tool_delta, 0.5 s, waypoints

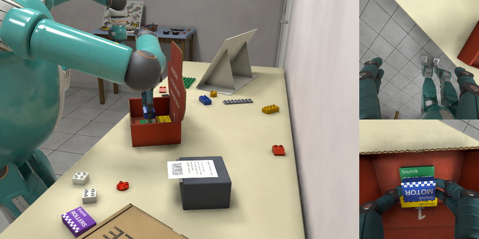R -101 424 1046, 0 100 1, -18 0 98, 51, tips 0 -35 145, 12 34 147, -12 34 147. L -235 322 1315, 0 100 0, 45 -1 -90, 126, tips 0 75 145, 12 -74 147, -12 -74 147. Base. Camera 498, 0 40 92, 100 -1 0

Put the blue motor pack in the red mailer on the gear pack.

R499500531500500500499t500499500i500501500m500501500 L500500500t500500500i500501500m500500500 B500500500
